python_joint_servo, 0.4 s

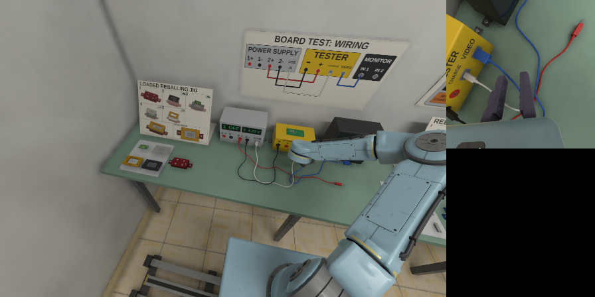R joints 42 65 59 120 -145 93 -73, 577 -104 87, 42 -51 -75, -78 -63 0, 21. Torso joints 523. Base. Camera 16 200 748, 64 13 -76, 20 -98 0
arm.servo_j([0.738, 1.142, 1.025, 2.090, -2.532, 1.615, -1.268])
arm.gripper.move(0.021)
torso.move(0.523)
base.move(0.000, 0.000, 0.000)

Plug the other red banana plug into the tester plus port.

arm.servo_j([0.798, 1.157, 0.996, 2.056, -2.472, 1.716, -1.158])
torso.move(0.525)
